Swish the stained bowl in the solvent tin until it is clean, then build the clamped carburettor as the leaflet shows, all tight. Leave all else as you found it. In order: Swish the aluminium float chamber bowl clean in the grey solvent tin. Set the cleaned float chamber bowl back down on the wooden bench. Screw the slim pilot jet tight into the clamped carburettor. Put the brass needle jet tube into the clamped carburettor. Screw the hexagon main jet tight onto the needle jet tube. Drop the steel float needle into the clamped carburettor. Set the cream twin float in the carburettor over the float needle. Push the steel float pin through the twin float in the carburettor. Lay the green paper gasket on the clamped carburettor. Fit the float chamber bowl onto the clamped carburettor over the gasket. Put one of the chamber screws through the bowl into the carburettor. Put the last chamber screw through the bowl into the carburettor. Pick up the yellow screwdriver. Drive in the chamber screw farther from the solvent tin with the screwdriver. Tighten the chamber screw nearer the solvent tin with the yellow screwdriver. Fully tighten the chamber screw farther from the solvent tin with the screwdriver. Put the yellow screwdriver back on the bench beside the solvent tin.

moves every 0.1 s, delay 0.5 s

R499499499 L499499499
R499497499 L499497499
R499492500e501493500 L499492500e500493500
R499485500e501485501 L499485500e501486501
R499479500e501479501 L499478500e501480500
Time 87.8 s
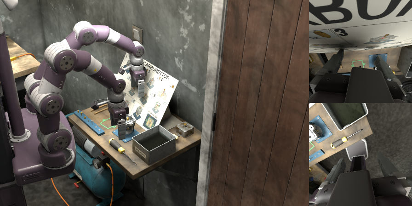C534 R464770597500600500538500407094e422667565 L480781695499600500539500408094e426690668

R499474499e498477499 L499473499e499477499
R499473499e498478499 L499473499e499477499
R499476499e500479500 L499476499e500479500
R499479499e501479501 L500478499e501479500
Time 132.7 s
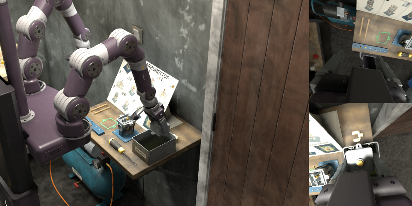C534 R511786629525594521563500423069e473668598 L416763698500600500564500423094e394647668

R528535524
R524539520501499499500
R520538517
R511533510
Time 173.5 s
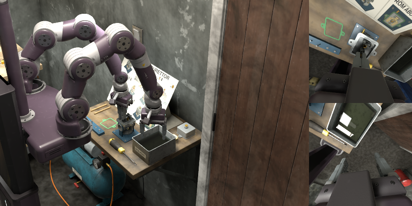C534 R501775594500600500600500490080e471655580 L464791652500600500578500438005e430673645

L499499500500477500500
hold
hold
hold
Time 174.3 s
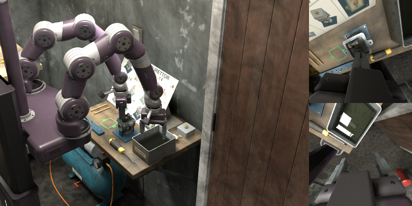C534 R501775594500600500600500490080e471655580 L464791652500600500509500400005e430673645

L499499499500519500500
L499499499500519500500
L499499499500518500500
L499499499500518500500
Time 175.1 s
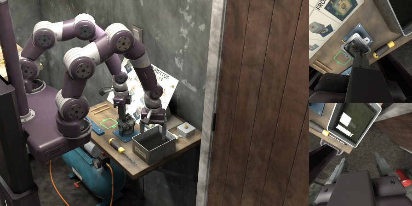C534 R501775594500600500600500490080e471655580 L464791652500600500477500403005e430673645

hold
L499499499500510500500
L499499499500519500500
L499499499501524500500
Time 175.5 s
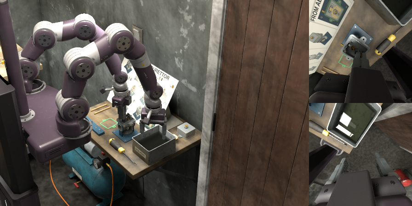C534 R501775594500600500600500490080e471655580 L464791652500600500459500409005e430673645

L499499499500523500500
L499499500499491500500
hold
hold
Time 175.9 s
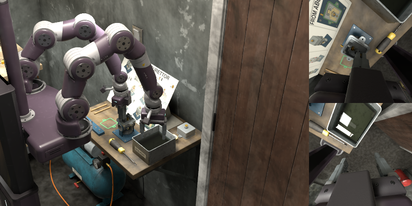C534 R501775594500600500600500490080e471655580 L464791652500600499451500413005e430673645

hold
hold
L499499500500508500500
L499499500500515500500
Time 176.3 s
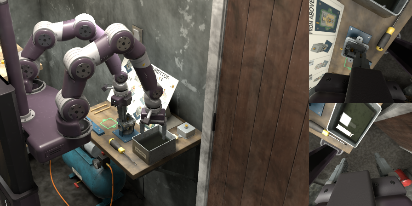C534 R501775594500600500600500490080e471655580 L464791652500600499445499416005e430673645

L499499500500519500500
L499499500500519500500
L499499500500520499500
L499499500500519499500
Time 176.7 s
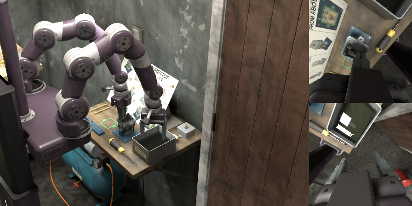C534 R501775594500600500600500490080e471655580 L464791652500600499446499416006e430673645

L498499500500512500500
hold
hold
hold
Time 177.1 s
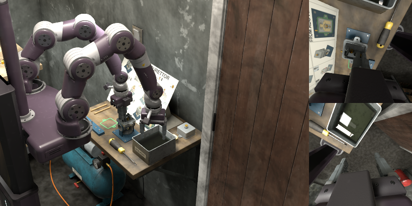C534 R501775594500600500600500490080e471655580 L464791652500600499425499433005e430673645

hold
L498499500500500500510
hold
hold
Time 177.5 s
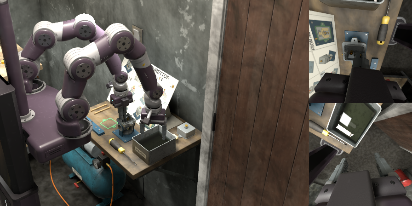C534 R501775594500600500600500490080e471655580 L464791652500600499417499445005e430673645

hold
L499500500501493500500
L500501500501482500500
L499501500501474499500
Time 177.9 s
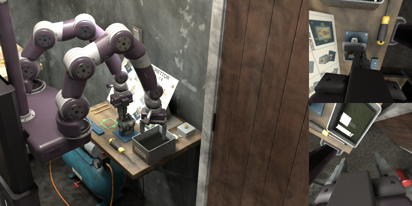C534 R501775594500600500600500490080e471655580 L464791652500600499416499445015e430673645

L499500500500472499500
L498499500500478500500
L499499500500489500500
L499499500
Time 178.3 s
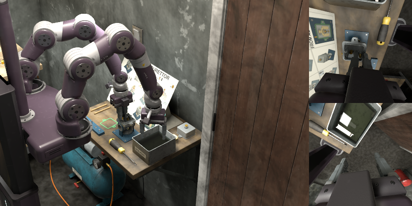C534 R501775594500600500600500490080e471655580 L464791652500600500421500439015e430673645

hold
L498499500500500500500
hold
hold
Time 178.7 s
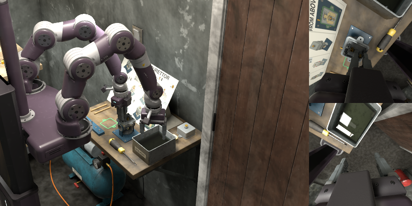C534 R501775594500600500600500490080e471655580 L464791652500600500446500416015e430673645

L499499500500500500485
hold
hold
hold
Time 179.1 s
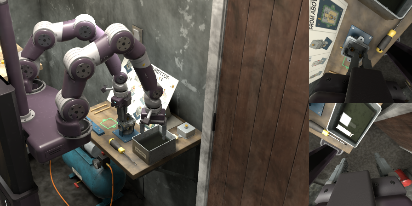C534 R501775594500600500600500490080e471655580 L464791652500600500447501415015e430673645

L499500500500506500500
L499500500500515500500
L499500500500522500500
L499500500500524500500
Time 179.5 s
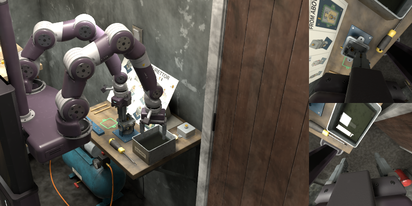C534 R501775594500600500600500490080e471655580 L464791652500600500447500415006e430673645

L499499500500524500500
L498499500501524499500
L499499500501524499500
L499499500500524500500
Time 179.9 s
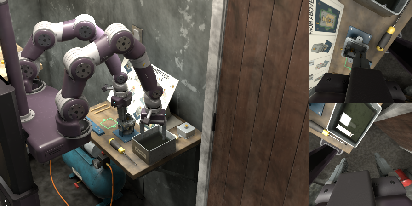C534 R501775594500600500600500490080e471655580 L464791652500600500436500423006e430673645

L499499500500519500500
L499499500500510499500
hold
hold
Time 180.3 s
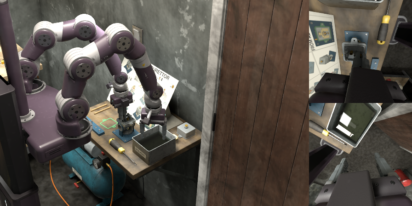C534 R501775594500600500600500490080e471655580 L464791652500600500413500450005e430673645

L498499500501500500510
hold
hold
L499500500500500499500
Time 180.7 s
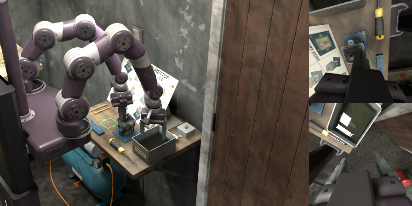C534 R501775594500600500600500490080e471655580 L464791652500600499405500470005e430673645

L499498500
L499487500
L497477501500498500508
L487476508500490500500
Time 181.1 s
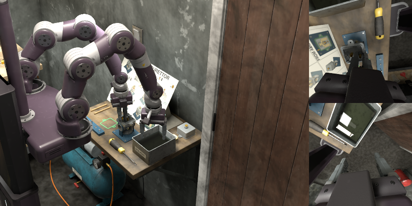C534 R501775594500600500600500490080e471655580 L464791652500600500405500470015e430673645

L476481516500481500516
L465489523500471500500
L459496528500464500506
L455500530499461500500
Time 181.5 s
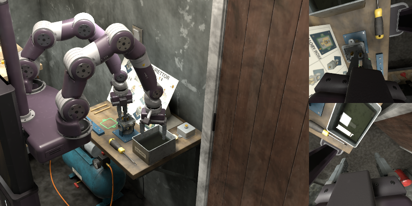C534 R501775594500600500600500490080e471655580 L464788652501600500405501469015e429671645

L454500531500461501500
L454500530500461501500
L455502530500461501500
L457509529500460500500
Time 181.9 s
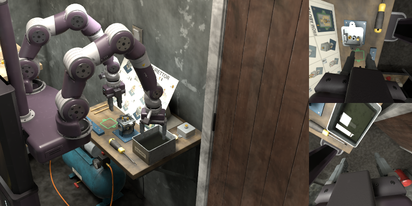C534 R501775594500600500600500490080e471655580 L453781659501600500419501441039e422663648

L460517527500461501500
L464526524500461501500
L467532522501461501500
L470534519501463500500
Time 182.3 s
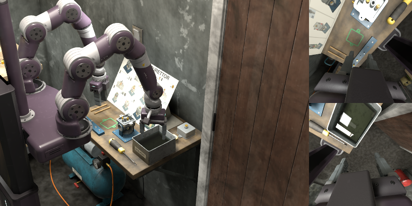C534 R501775594500600500600500490080e471655580 L435782672501600500464500407039e413660657

L473533517501466500500
Re501500500 L479526513500474500500e489526516
Re502500501 L485519509500481500500e489520508
L492509505501490500500
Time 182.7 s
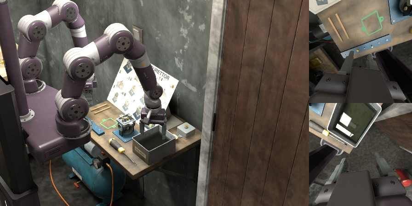C534 R501775594500600500600500490080e471655580 L419790682500600500519500402039e407664669

hold
hold
hold
hold
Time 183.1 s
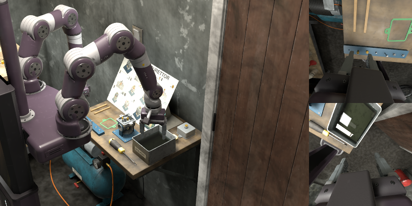C534 R501775594500600500600500490080e471655580 L409803688500600500559500419039e404675679

hold
L500499500
hold
L500499499
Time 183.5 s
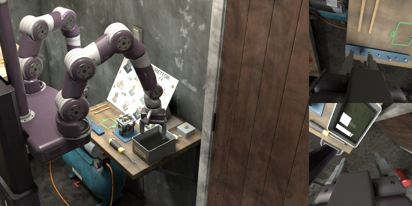C534 R501775594500600500600500490080e472655580 L408804689500600500564500423039e402678680

hold
hold
L500507500500500500480
L500514500500500500479
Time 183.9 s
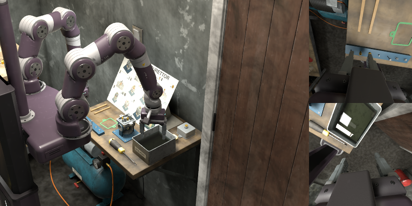C534 R501775594500600500600500490080e472655580 L408804689500600500563500423039e401678679

L499516499
L499513499
L499507499
hold
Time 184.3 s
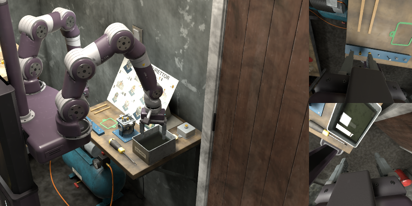C534 R501775594500600500600500490080e472655580 L408804689500600501563501423034e401678679

hold
hold
L499499500500500500482
hold
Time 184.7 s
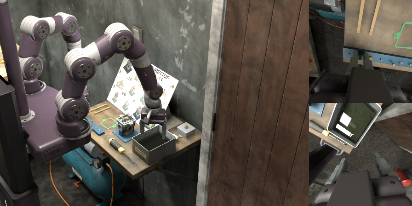C534 R501775594500600500600500490080e472655580 L408811689500600500563501423018e402684680

hold
hold
hold
hold
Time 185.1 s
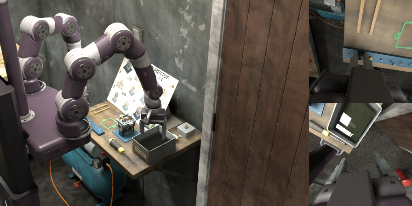C534 R501775594500600500600500490080e472655580 L408811689500600500563501423018e402685679

Re499500500 L501487499e504487504
Re498501500 L503474497e506475502
Re498501500 L511463493e506465491
L518458488
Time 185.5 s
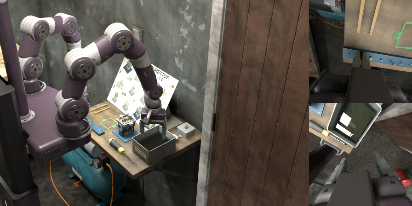C534 R501775594500600500600500490080e472655580 L408811689500600500563501423007e402685680

L523453484
L524451482499500500500
L526450483
L527454483
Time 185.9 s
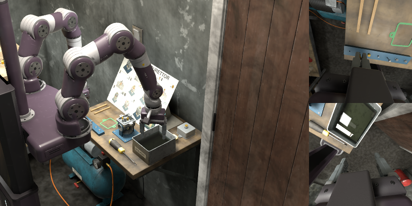C534 R501775594500600500600500490080e471655580 L409804689500600500564501423007e403679680

L534465479
L541478474
L547489471
L549497470
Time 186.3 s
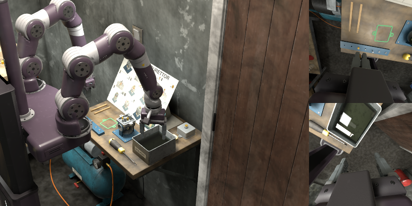C534 R501775594500600500600500490080e471656580 L419784683500600501564501423007e404662669

L549506470
L547514471
L543520473
L539524475
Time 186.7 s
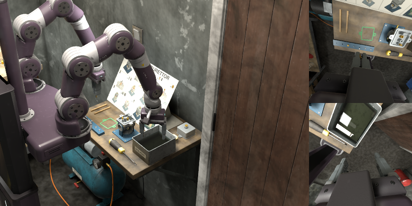C534 R501775594500600500600500490080e471656580 L434772674499600501564501423007e405653657

L532522479
L524517484
L512509491
L503503497
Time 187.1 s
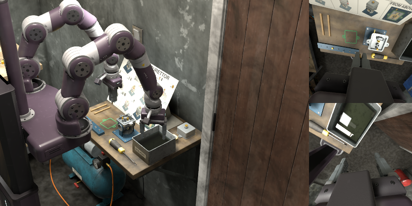C534 R501775594500600500600500490080e471656580 L455775663498600501564502423007e417659650

L499500500
hold
hold
hold
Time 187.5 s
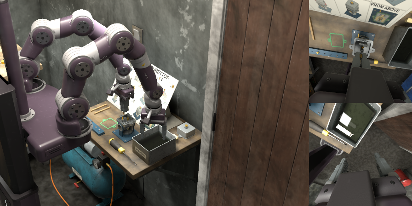C534 R501775594500600500600500490080e471655580 L467784655499600501564501423007e427669646

L499501500
L499503500
L499504500
L499505500500500499500
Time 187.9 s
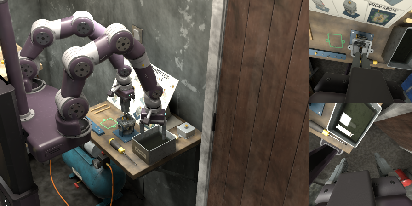C534 R501775594500600500600500490080e471656580 L467784655499600500564501423007e428670646

L499504500
L499503500
L499502500
L499502500
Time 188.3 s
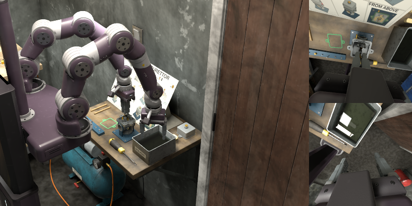C534 R501775594500600500600500490080e471656580 L467785655499600500564501423007e429670646

L499502500
L499502500
L499503501
L499502500
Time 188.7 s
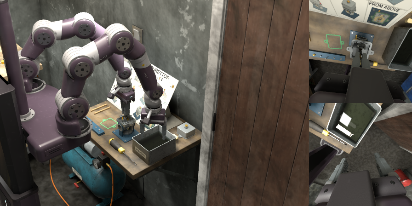C534 R501775594500600500600500490080e471656580 L468787655500600500564500423007e429672646

L499502500
L499502500
L499502500
L499502500
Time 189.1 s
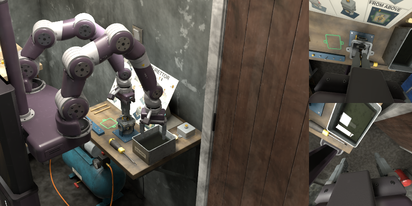C534 R501775594500600500600500490080e471656580 L468788655500600500564500423007e430672646

L499502500
L499502500
L499502500
L499502500
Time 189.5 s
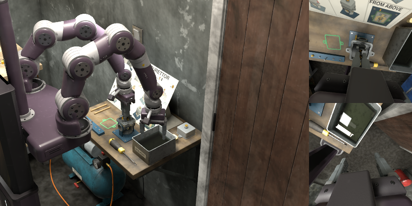C534 R501775594500600500600500490080e471656580 L468789655500600500564500423007e430673646

L499502500
hold
L499501500
L499501500
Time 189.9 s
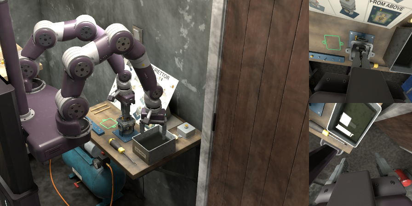C534 R501775594500600500600500490080e471656580 L468790655500600500564500423007e431674646

hold
hold
L499499500
hold
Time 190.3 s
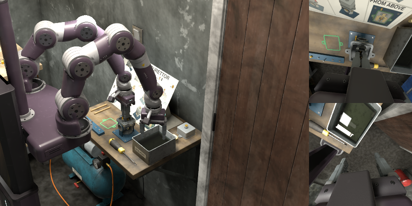C534 R501775594500600500600500490080e471656580 L468791655500600500564500423007e431675646

hold
hold
hold
hold
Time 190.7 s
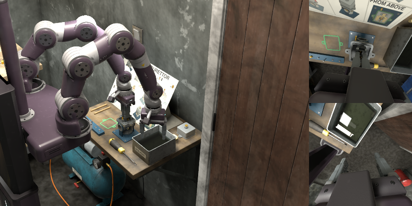C534 R501775594500600500600500490080e471656580 L468791655500600500564500423007e431675646

L499499500500500500510
L499499500500500500509
hold
hold
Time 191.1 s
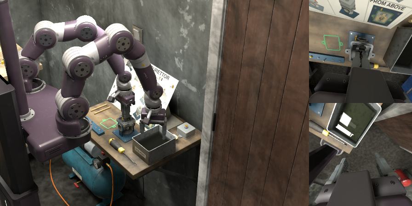C534 R501775594500600500600500490080e471656580 L468791655500600500564500423007e431675646

L498494500
L498483500
L492476504500500500509
L479478511
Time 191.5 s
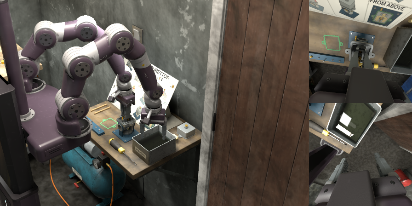C534 R501775594500600500600500490080e471656580 L468791655500600500564500423016e431675646

L464486518500500500511
L454493522
L450498524500500500504
L449500525
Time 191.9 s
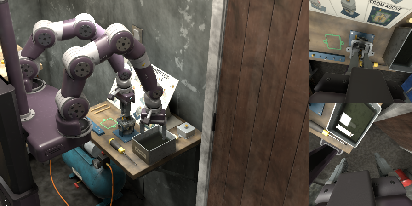C534 R501775594500600500600500490080e471656580 L467787655500600500564500423022e430673646

L449503525
L450508524
L453517523
L458529520
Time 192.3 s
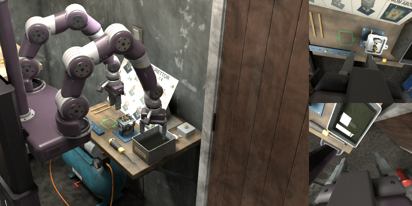C534 R501775594500600500600500490080e471656580 L452782663501600500563500423040e421664650

L464538517
Re501500500 L468541515501499501500e496535527
L472538513e497534527
L478530509e500527525
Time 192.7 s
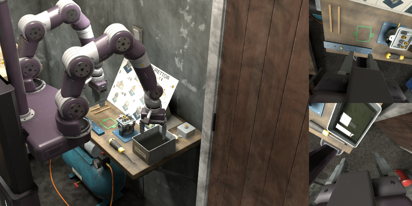C534 R501775594500600500600500490080e471656580 L432784673501600500563499423040e412661659

L485520506500500500500e500519519
L493509503
hold
hold
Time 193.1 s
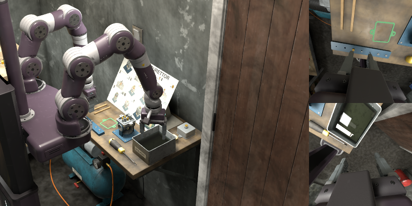C534 R501775594500600500600500490080e471656580 L418800680500600500564500423040e410672670

hold
hold
L499507500500500500481
L499514501500500500480
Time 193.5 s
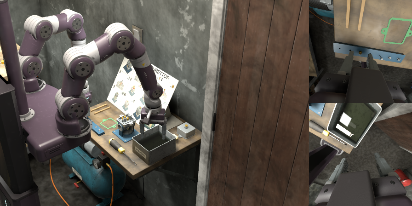C534 R501775594500600500600500490080e471655580 L413807682500600500564500423040e409680678

L499516500
L500512500
L500507500
hold
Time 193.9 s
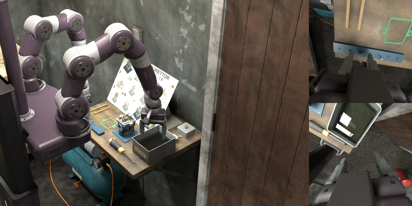C534 R501775594500600500600500490080e471655580 L413807682500600500564500423039e409680678

hold
L499499499
hold
hold
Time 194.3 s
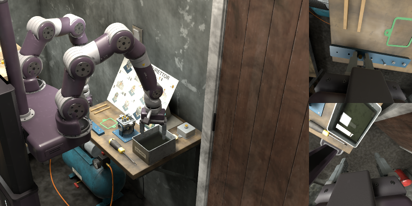C534 R501775594500600500600500490080e471655580 L413813682500600500564500423020e411686680

L499499500500500500480
hold
hold
hold
